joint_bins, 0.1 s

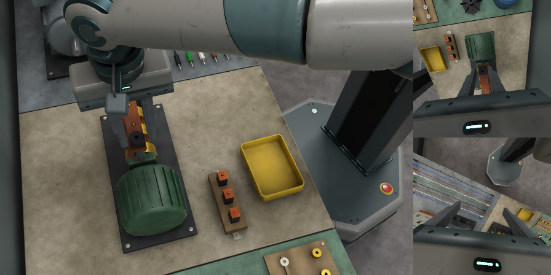R joints 125 64 -80 137 -47 105 -99, 323 -301 398, 0 0 -100, 0 100 0, 128. L joints 107 7 -117 67 -64 75 127, 712 19 198, 0 0 -100, 96 -27 0, 35. Torso joints 724. Camera 809 380 763, -29 -45 -85, -85 52 2

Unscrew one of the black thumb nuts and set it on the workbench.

128 128 128 128 128 128 128 255 126 129 132 128 124 131 91 69 128
